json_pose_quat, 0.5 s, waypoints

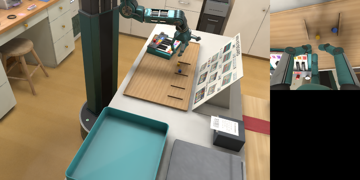R 340 215 871, -2 0 -100, -26 -97 0, 25, tips 0 -21 152, 18 10 152, -18 11 152. Base. Camera 887 -881 1575, -47 60 -65, 75 66 7
{"arm": {"position": [0.340, 0.215, 0.871], "rotation": [0.001, -0.992, 0.129, 0.009], "gripper": 0.025, "thumb": [0.000, -0.021, 0.152], "index": [0.018, 0.010, 0.152], "middle": [-0.018, 0.011, 0.152]}, "base": [0.000, 0.000, 0.000]}

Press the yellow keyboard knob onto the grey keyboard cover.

{"arm": {"position": [0.362, 0.210, 0.846], "rotation": [-0.001, -0.980, 0.197, 0.000], "index": [0.018, 0.010, 0.153], "middle": [-0.019, 0.010, 0.152]}, "base": [0.001, 0.000, 0.000]}
